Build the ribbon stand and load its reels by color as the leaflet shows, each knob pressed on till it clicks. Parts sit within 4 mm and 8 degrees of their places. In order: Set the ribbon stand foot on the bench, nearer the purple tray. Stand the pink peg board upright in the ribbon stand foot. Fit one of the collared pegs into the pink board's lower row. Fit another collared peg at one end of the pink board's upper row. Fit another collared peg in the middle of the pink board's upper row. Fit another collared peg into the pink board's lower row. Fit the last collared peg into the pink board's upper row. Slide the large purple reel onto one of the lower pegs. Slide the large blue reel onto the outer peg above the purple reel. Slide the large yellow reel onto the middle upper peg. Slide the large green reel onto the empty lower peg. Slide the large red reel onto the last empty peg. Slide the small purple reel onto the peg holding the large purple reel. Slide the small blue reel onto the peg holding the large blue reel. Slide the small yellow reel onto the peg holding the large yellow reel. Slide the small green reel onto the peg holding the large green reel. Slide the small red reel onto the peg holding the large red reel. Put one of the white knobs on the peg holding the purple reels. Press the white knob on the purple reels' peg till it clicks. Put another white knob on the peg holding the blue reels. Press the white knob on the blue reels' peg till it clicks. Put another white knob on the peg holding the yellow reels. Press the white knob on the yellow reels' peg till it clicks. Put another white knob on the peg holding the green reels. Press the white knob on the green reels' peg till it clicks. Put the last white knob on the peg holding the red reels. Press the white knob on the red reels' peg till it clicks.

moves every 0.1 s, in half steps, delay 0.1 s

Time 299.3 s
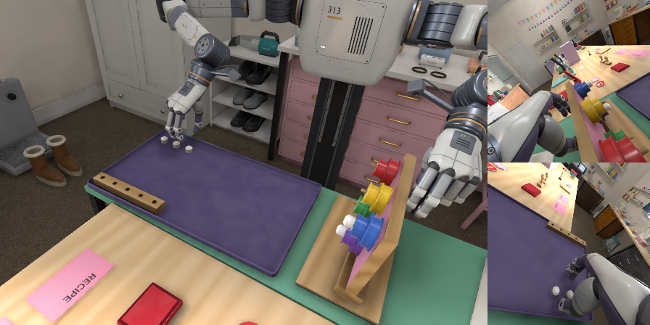C537 R464615435500600500431500428040t515519625i524574625m507574625r490540566l479539560e442553526 L575591350474595482545529585046t515484624i524423625m507423625r490460566l479461559e678534400

R500500500
hold
Li500500501
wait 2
R500516500t500505500i500496500m500495500
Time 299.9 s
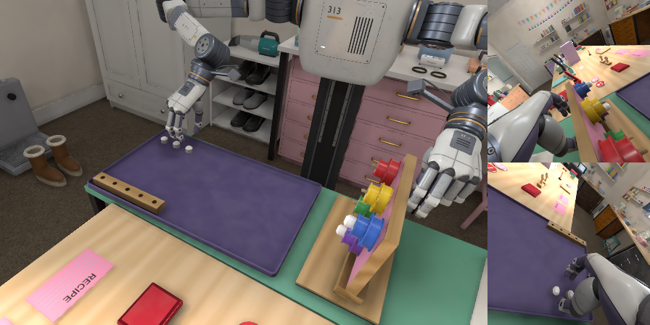C537 R464615435500600500431500428040t515519625i524574625m507574625r490540566l479539560e442553526 L575591350474595482545529585046t515484624i523423626m507423625r490460566l479461559e678534400

R500530500
R500536502t500505500i500495500
R500532502t500503499i500499500e501506494
R500530500t501507499i499497500m500496499r500500498l500500498e499502494
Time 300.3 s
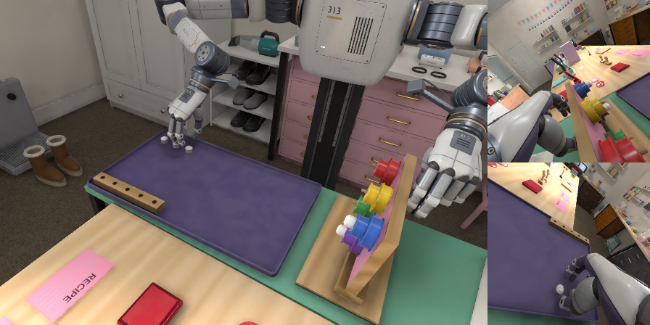C537 R464621436500600500431500428031t515524625i524570625m506570625r490540566l479539560e442555526 L575591350474595482545529585046t515484624i523423626m507423625r490460566l479461559e678534400

R500526500t500502500i500499500m500498500r499500500l501500500
R500524500t500505499i500497499m500497499r500500498l500500499 Li500500499
R500520500t499497500i501500500m500502500r500500501l500500501
R500514500i500501500
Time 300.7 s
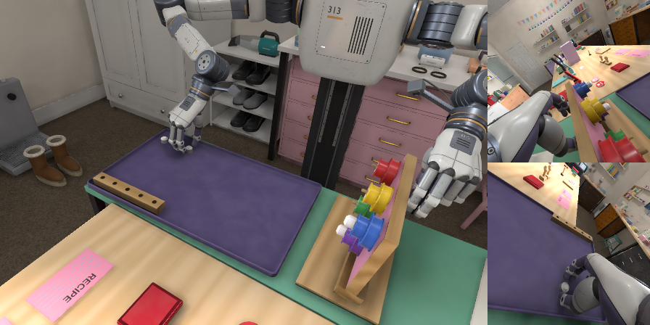C537 R464626435500600500431500428023t515529624i524568625m506567625r490540565l479539559e442556524 L575591350474595482545529585046t515484624i523423625m507423625r490460566l479461559e678533400

Rt500496501 Li501499500
hold
Rt500498501
Rt500504500i500497500m500496500
Li500499500
Rt500505500i500496500m500496500
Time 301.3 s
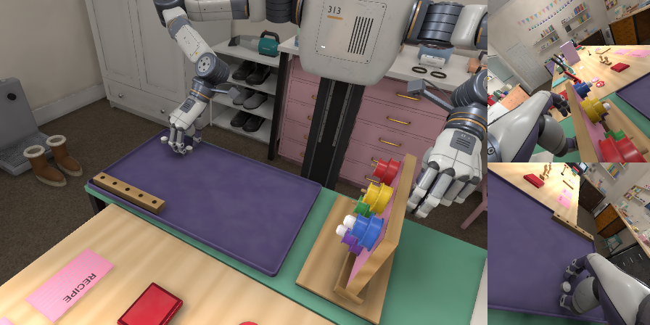C537 R464627435500600500431500428027t515526624i524569625m506568625r490540566l478539560e442556524 L575591350474595482545529585046t515484624i524423625m507423625r490460566l479461559e678533400

Rt500504500i500496500m500496500
Rt500504500m500496500
Ri500496500m500496500
Ri500500501m500499500
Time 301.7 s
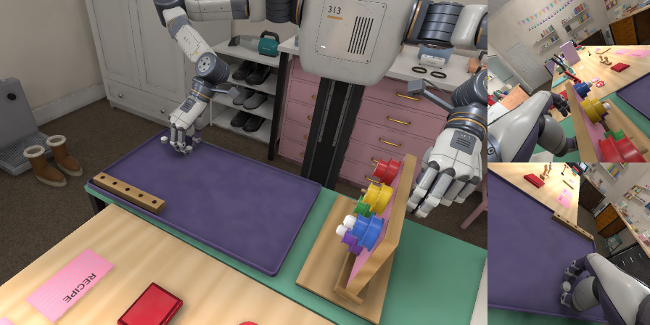C537 R464627436500600500431500428018t515530624i524563625m506563625r490540566l478539560e442556524 L575591350474595482545529585046t515484624i524422625m507423625r490460566l479461559e678533400

Rt501507498i500498499m500498499r500500498l501500498
Rt501509497i499498499m500497498r500500497
Rt501508498l501500497
Ri499497499m499495498r500500497 Li500500501
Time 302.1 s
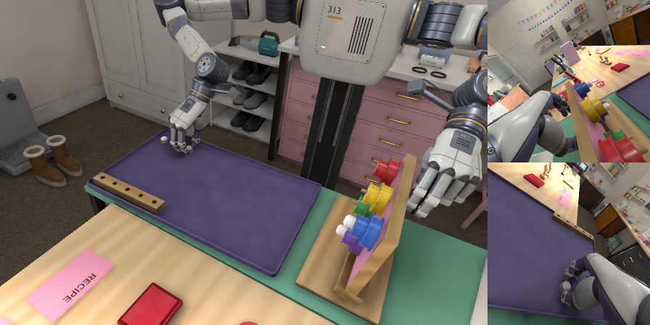C537 R464627436500600500431500428014t515533624i524562625m507562625r490540564l479539558e442556524 L575591350474595482545529585046t515484624i524422625m507423625r490460566l479461559e678534400

Rr500500497l501500497
R500496500
R500478500t500506498m500496499r500500497l500500498 Li499501500
R501456498l500500498
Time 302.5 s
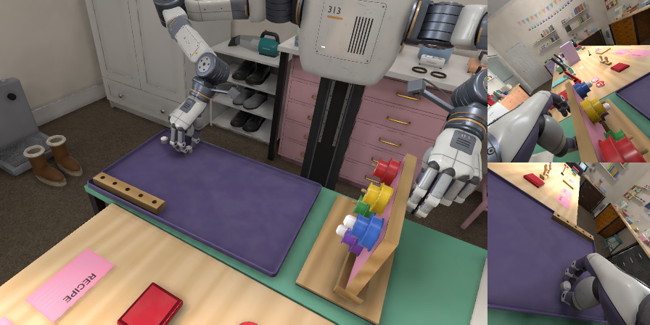C537 R464627436500600500431500428013t515533624i523562625m506561624r490540561l479539555e442556524 L575591350474595482545529585046t515484624i524422626m507423625r490460566l479461559e678533400

R510438489497500495500
R524432478492502485500i500497500r500501498l500501498
R538444460488502476500
R553462447486504468500 Li501501499
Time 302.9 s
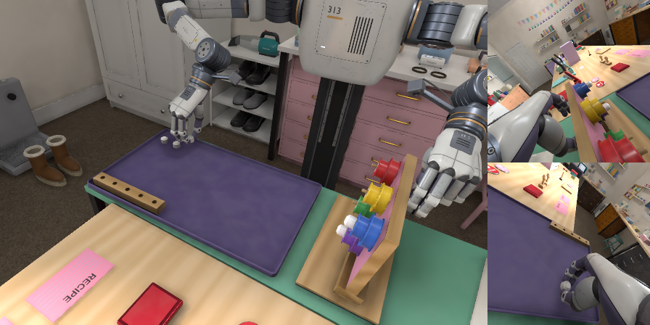C537 R467616433505600498431501428013t515533624i523562625m506561625r490540559l479540553e442553525 L575591350474595482545529585046t515484624i523423626m507423625r490460566l479461559e678533400

R560472441486504464500t499507499r500501499l500501499e497500462
R560474441484504465500e499500461
R560474441484504465500e500506463
R562476440484504465500r499501499l500501499e501512461
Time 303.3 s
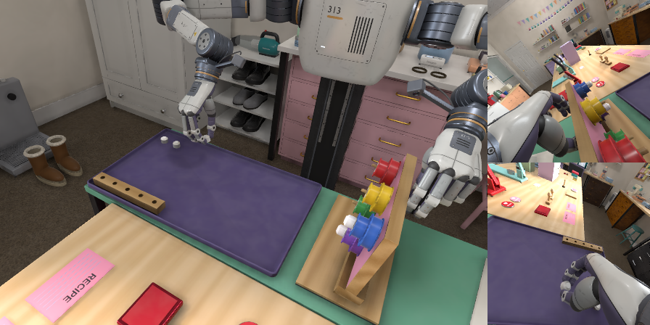C537 R479609421527595487430511429013t515533624i523561625m506561625r490541557l478541552e441553518 L575591350474595482545529585046t515484624i524424625m507423625r490460566l479461559e678533400

R562478440484504465500e503510458
R560478441484504465500t500505498i500498499r499502499 Li500499500
R561478443484504465500m500497499r500501500l500500501
R560478441484504465500t500504499i500499500r500500501l501499501
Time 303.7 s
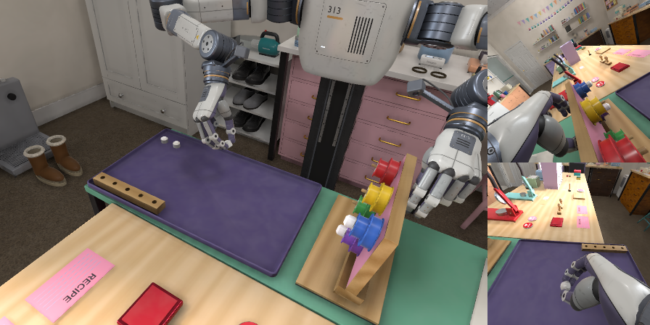C537 R493604408550583476432520429013t514533624i523561625m506561625r490542556l478542551e442556509 L575591350474595482545529585046t515484624i524424625m507423625r490460566l479461559e678533400

R562478440483504463500t500506499i500498500m500496499 Li501499501
R560478441484504465500t500507498i499498499
R561478443484504465500t500508498i499496499m500495498r500501499
R564478440484504465500t500506498i499497499m500496498e518532453
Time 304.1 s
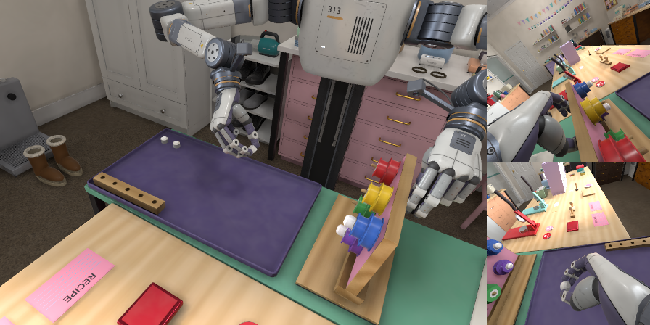C537 R506598396568565466436529429013t514533624i524561625m506561625r490542557l479541552e444561500 L575591350474595482545529585046t515484624i524422626m507423625r490460566l479461559e678533400

R564480440484506465500m500495498r500501500e523536449
R564480440484506465500t501507498e528542450
R564480440483504463500i500497499 Li499501499
R564480440484504465500t501508498r500500499l500501500
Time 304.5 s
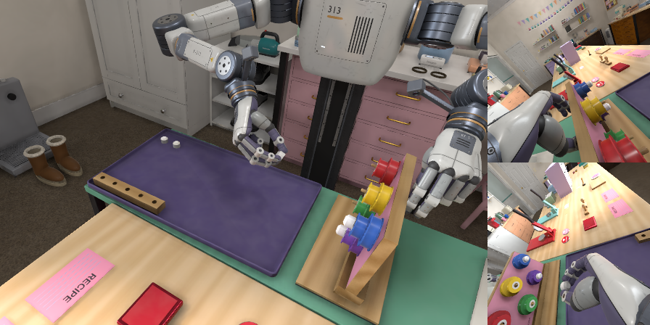C537 R520593383580541457442536427013t514533624i523561625m506561625r490543557l479541552e449569490 L575591350474595482545529585046t515484624i524422626m507423625r490460566l479461559e678533400

R568484439484504467500l500501499
R570490441487504470500i499497499
R568504449491504479500e558556450
R562514459495504489500e553544455
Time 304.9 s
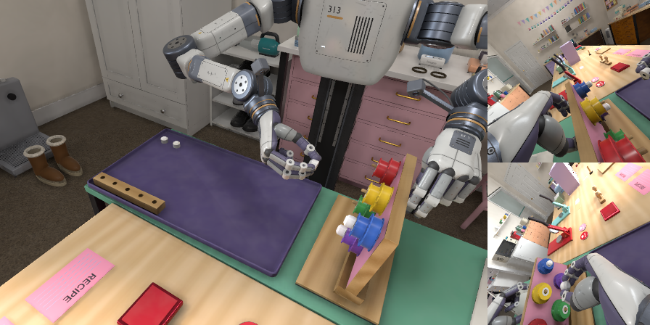C537 R535589370586516452450541424012t514534624i524561625m506561625r490543556l478542551e459581479 L575591350474595482545529585046t515484624i523423625m507423625r490460566l479461559e678533400

R552516467 Li501499500
R536514477 Li501499501
R518506490
hold
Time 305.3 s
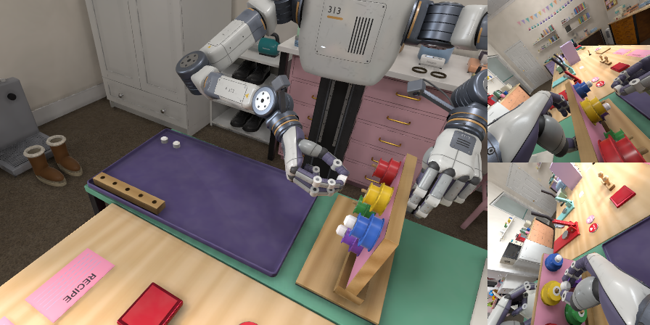C537 R546591363586511451451542424012t514533624i523561625m506561625r490543556l478542551e468588471 L575591350474595482545529585046t515484624i524423625m507423625r490460566l479461559e678533400

hold
hold
R500502500
hold
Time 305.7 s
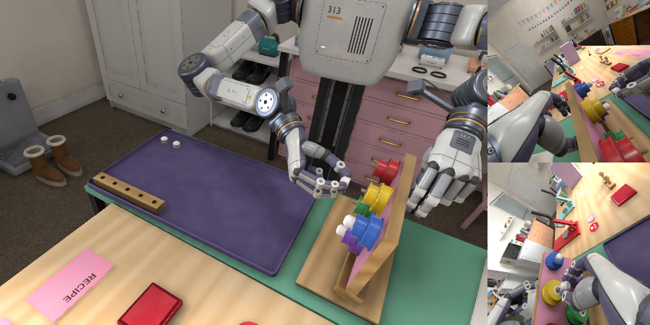C537 R546591363586511451451542424012t514533624i523561625m506561625r490543556l478542551e469589471 L575591350474595482545529585046t515484624i524422626m507423625r490460566l479461559e678533400

hold
Li499501499
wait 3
R505500495500498502500
R510500491501496506500
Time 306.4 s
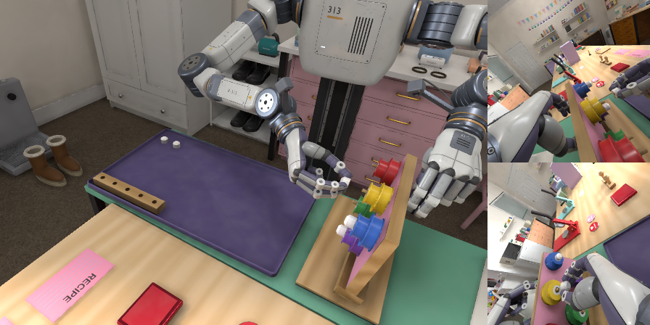C537 R547592363586511451451542424012t514533624i523561625m506561625r490543556l478542551e469589471 L575591350474595482545529585046t515484624i523423625m507423625r490460566l479461559e678534400

R514500491504494507500 Li501499500
R515500492504496507500
R511500493503498505500 Li501499501
R507500494
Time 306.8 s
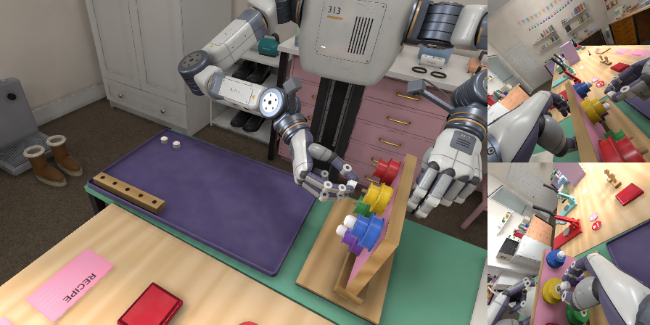C537 R549592361587517454451542423012t514533624i523561625m506561625r490543556l478542551e469586467 L575591350474595482545529585046t515484624i524423625m507423625r490460566l479461559e678533400

R505500497
R506500499
R504500499 Li500501500
hold
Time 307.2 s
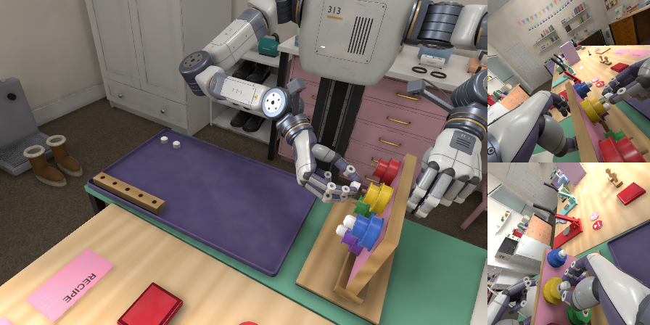C537 R551592360587517454451542423012t514533624i523561625m506561625r490543556l478542551e470585466 L575591350474595482545529585046t515484624i524422626m507423625r490460566l479461559e678533400

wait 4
Li500500499
hold
hold
R503500497
R507500496
R507500496
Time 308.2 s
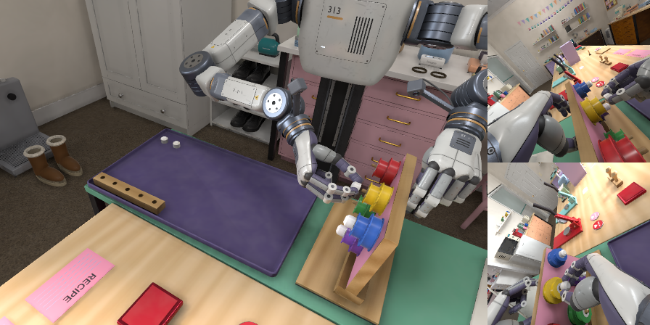C537 R551592360587517454451542423012t514533624i523561625m506561625r490543556l478542551e471585466 L575591350474595482545529585046t515484624i524423625m507423625r490460566l479461559e678534400

R505500497
R503500497
R504500499
Li500500501
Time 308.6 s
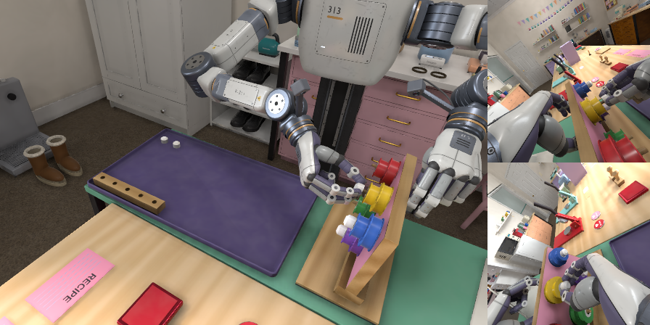C537 R552592359587517454451542423012t514533624i523561625m506561625r490543556l478542551e472586465 L575591350474595482545529585046t515484624i524423625m507423625r490460566l479461559e678533400

R502500500
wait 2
R501500498
R503500497
R505500497502498501500
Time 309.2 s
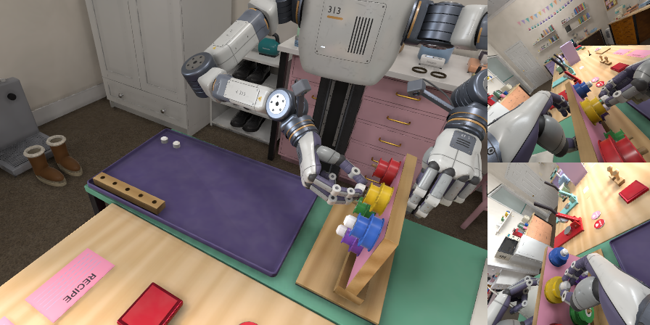C537 R553592359587517454451542423012t514533624i523561625m506561625r490543556l478542551e472586464 L575591350474595482545529585046t515484624i524423626m507423625r490460566l479461559e678533400

R505500497
R503500497500500500500
hold
Li501500499
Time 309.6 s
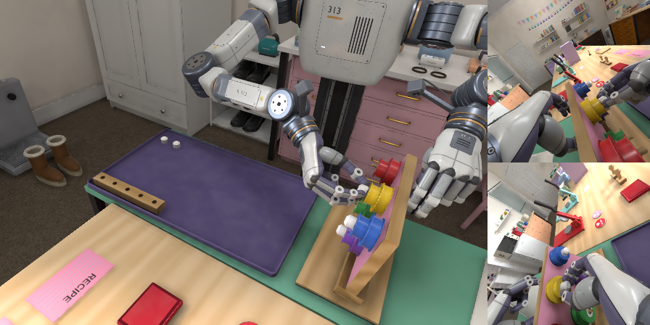C537 R554592358587518455451542423012t514533624i523561625m506561625r490543556l478542551e473585463 L575591350474595482545529585046t515484624i523423626m507423625r490460566l479461559e678533400

hold
Rt501506499
Rt500502500i500499500m500499500 Li501499500
Rt500499500i500501500m500501500
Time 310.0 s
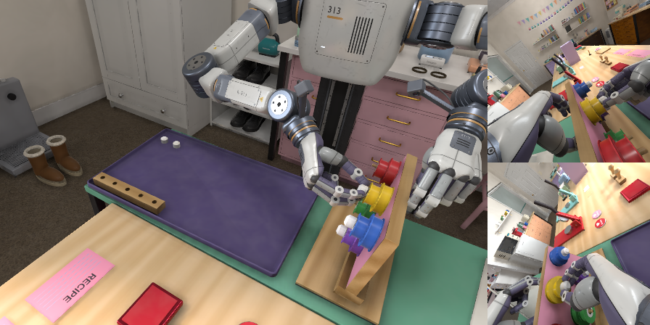C537 R554592358587518454451542423012t514533624i523561625m506561625r490543556l478542551e473586463 L575591350474595482545529585046t515484624i524424625m507423625r490460566l479461559e678534400

Rt500497500i500504500m500504500
Rt500495500i500506500m500506500
Rt501491500i500510500m500509500r500499502l500498504
Ri500510500m500506500r500498506l500499503
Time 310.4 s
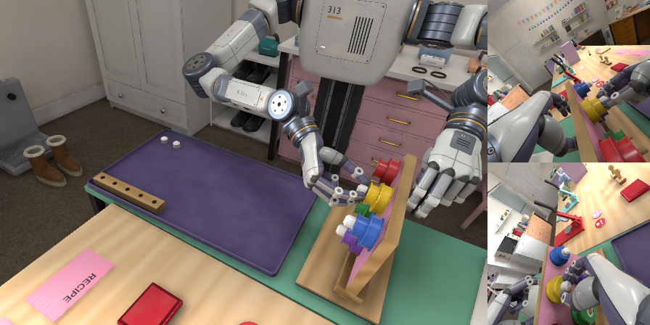C537 R554592358587518454451542423021t514529625i524565625m506565625r490543556l478542551e473586463 L575591350474595482545529585046t515484624i524423625m507423625r490460566l479461559e678534400

Rr500499504l501498506 Li500499500
Rt500499499i500500501r500499503l500499503
Rt500501500r500498503l500500503
R499500502i500497500r500498504l500500502 Li499499500
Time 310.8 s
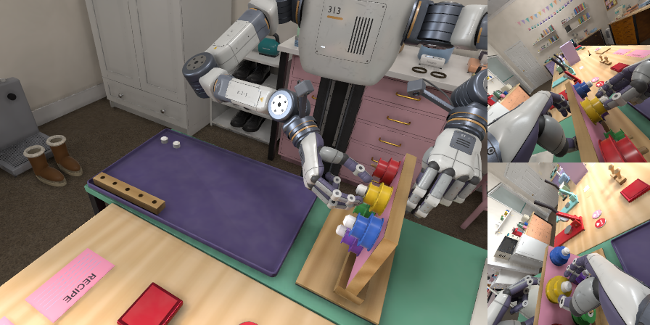C537 R554592358587518454451542423033t515523624i524573625m506570625r490541561l478540556e473586463 L575591350474595482545529585046t515484624i524423625m507423625r490460566l479461559e678533400

R491498506e489492505 Li499499501
R484498510r500500502
R476500510496504493500t500499500r500501501l500500501 Li500500501
R475504508491506488500r500501501 Li500501500
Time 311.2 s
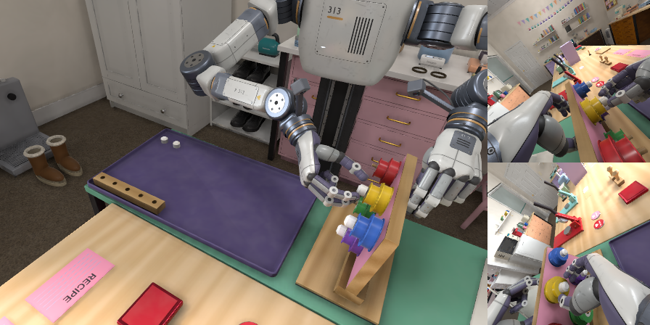C537 R552592360587517454451542423031t515524624i523570625m506570625r490539565l478540558e471585464 L575591350474595482545529585047t515484624i523421626m507423625r490460566l479461559e678534400

R475510498493506489500
R480510484
R486510476l501499501
R493510477
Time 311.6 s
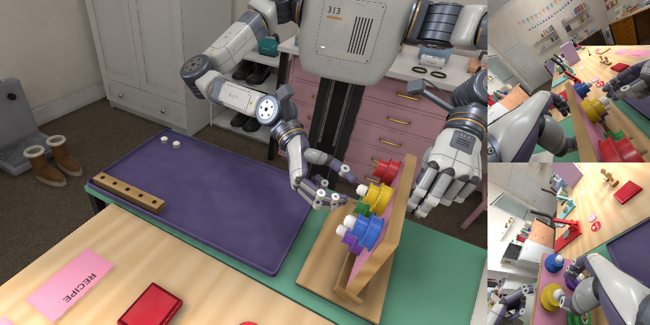C537 R547593358586510451451542423032t515523624i523570625m506570625r490540566l478540559e471589468 L575591350474595482545529585046t515484624i523422626m507423625r490460566l479461559e678534400

R501508485 Li501501499
R508504492
R511502493
R511500493t500501500 Li501500500
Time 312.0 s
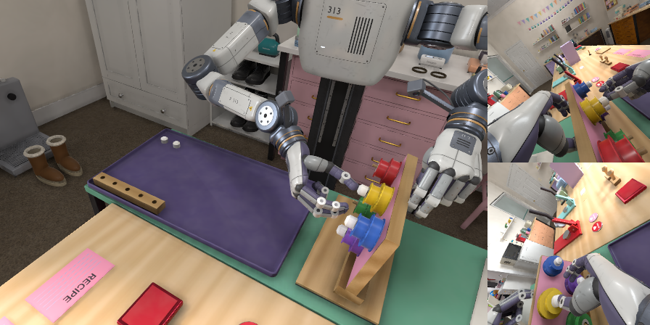C537 R547595355586510451451542423032t515523624i523570625m506570625r490540566l479539560e472589466 L575591350474595482545529585046t515484624i523424625m507423625r490460566l479461559e678534400

R515502492
R517502492t499502500
R519504492
R521504491e512498489 Li503499500
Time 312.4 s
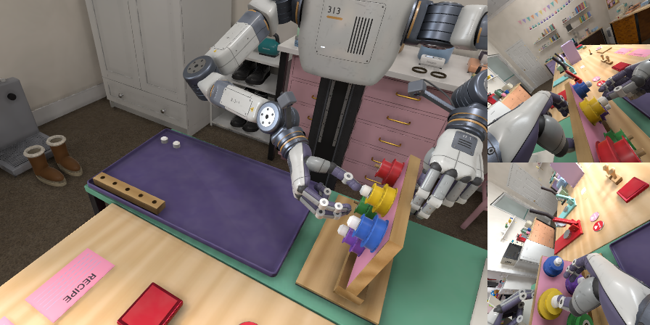C537 R548594354587510451452542423033t516522625i523570625m506570625r490540566l479539560e473589465 L576591349474595481544528585046t515484624i522424625m507423625r490460566l479461559e678534400

R521506491500500502500e513500487 Li503499501
R522506491t498503499e518504488
R522506491 Li504499501
Rt497505499 Li504499500
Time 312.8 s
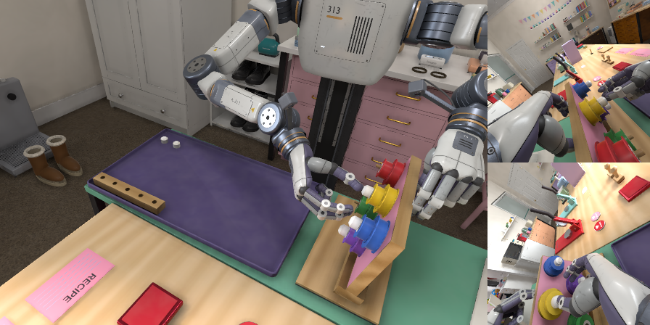C537 R549594354587509452452542423034t516521624i523570625m506570625r490540566l479539560e473588465 L576591349474595481543528586046t515484624i522423626m507423625r490460566l479461559e678534401

Rt498505500 Li505499500
Rt498506500
Rt498501501i500504500m500504500 Li505499500
Li505499500
hold
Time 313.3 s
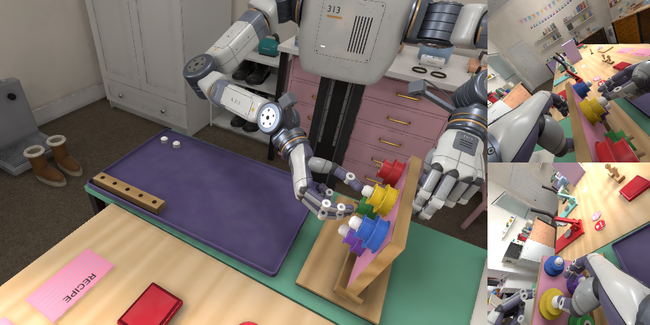C537 R549594354587509452453542423034t516521624i524571625m506571625r490540566l479539560e473587464 L576591349474595481543528586046t515484624i523423626m507423625r490460566l479461559e678534401

Rt497501500 Li505499500
R519506495 Li505499500
R503500505
R480494521501502504500
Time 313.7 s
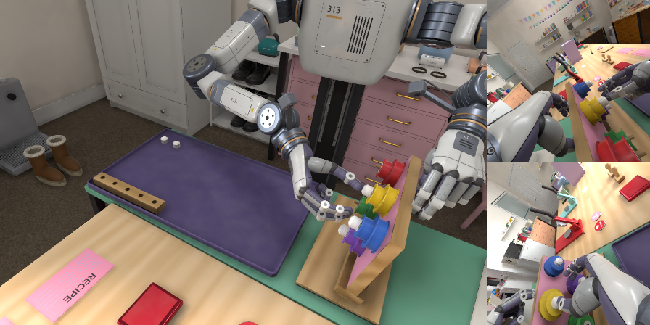C537 R548594354587509452453542423039t515520624i524574625m506574625r490540566l479539560e473587464 L576592349474595481543528586046t515484624i524423626m507423625r490460566l479461559e678534401

R453492538505502511500
R429492556508500519500t500499500e433456546 Li502500499
R419498568510498526500t502498500e422436555
R417506575514496532500
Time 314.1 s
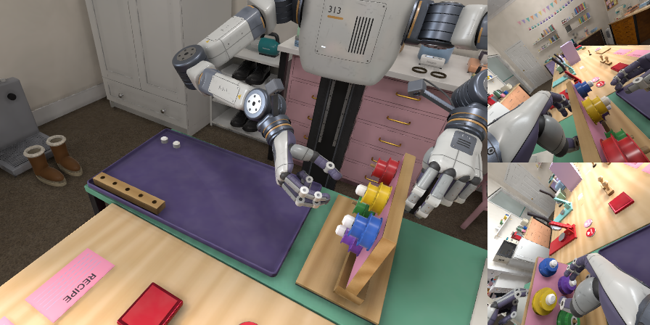C537 R538593363586519452449541424038t513521624i524574625m506574625r490540566l479539560e465583471 L575591350474595482545529585046t515484624i528422625m507423625r490460566l479461559e678533400

R419508576516496535500 Li500500501
R418510579517494537500 Li499500500
R419510576517494537500e453434562 Li498500500
R417510577517494537500e460438565 Li498501500
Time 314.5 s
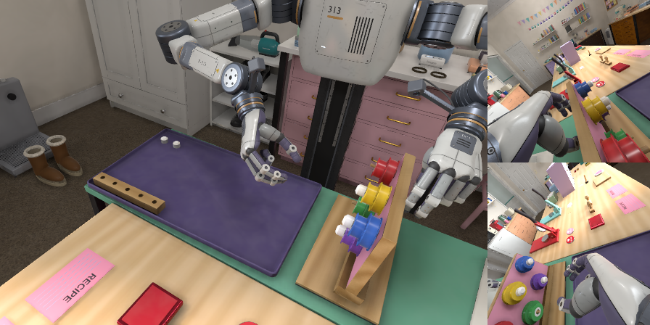C537 R521596379579545458441535427040t515519624i524574625m506574625r490540566l479539560e452570484 L575591350474595482545529585046t515484624i527423625m507423625r490460566l479461559e678533400

R419508576517494537500e468448565
R421510576519496537500e472454566 Li498500500
R421510576518496535500e478456565 Li498500500
R421512576516494535500 Li498500500
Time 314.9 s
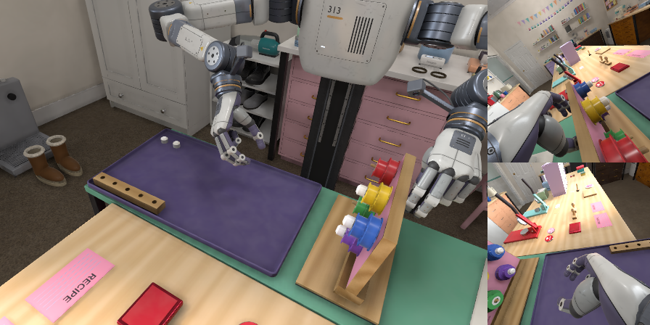C537 R504599394565568467435527429040t515519624i524574625m506574625r490540566l479539560e444559497 L575591350474595482545529585046t515484624i525423625m507423625r490460566l479461559e678533400

R421512576517494537500
R421512576517496537500
R421512576517496537500
R423512573516496535500
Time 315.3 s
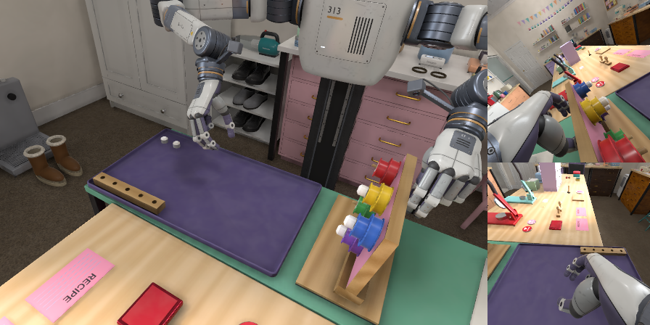C537 R486602411546586477431518430040t515519624i524574625m506574625r490540566l479539560e442553511 L575591350474595482545529585046t515484624i523423625m507423625r490460566l479461559e678534400

R423512573518496535500
R423514575519496537500
R425514575517494537500
R427516573516494535500 Li500499501
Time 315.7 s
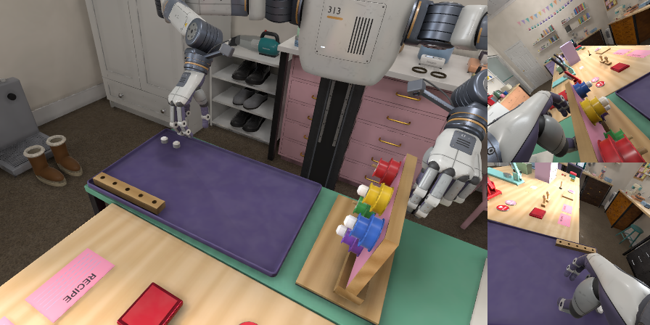C537 R469605427523597489430509429040t515519624i524574625m506574625r490540566l479539560e442550524 L575591350474595482545529585046t515484624i523423625m507423625r490460566l479461559e678534400

R431526567515496531500
R443538554512498526500
R465542533508498517500 Li501500500
R485540514
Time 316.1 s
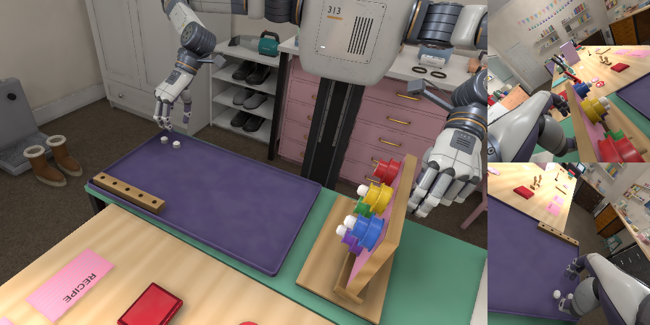C537 R455611440502600499431501428040t515519624i524574625m506574625r490540566l479539560e443550536 L575591350474595482545529585046t515484624i523422626m507423625r490460566l479461559e678534400

R497524503500500502500
hold
R500500500 Li500500499
hold
hold
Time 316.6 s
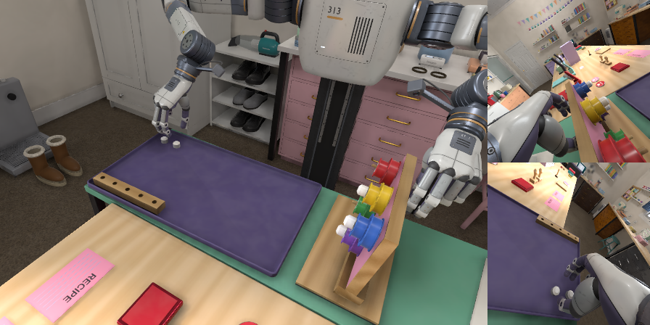C537 R454615441500600500431500427040t515519624i524574625m506574625r490540566l479539560e444550536 L575591350474595482545529585046t515484624i524423626m507423625r490460566l479461559e678534400

hold
hold
R502516500t500505500i500496500m500496500e498498492
R502530500500500502500e498502490
R500534500i500496500m500496500e498504490
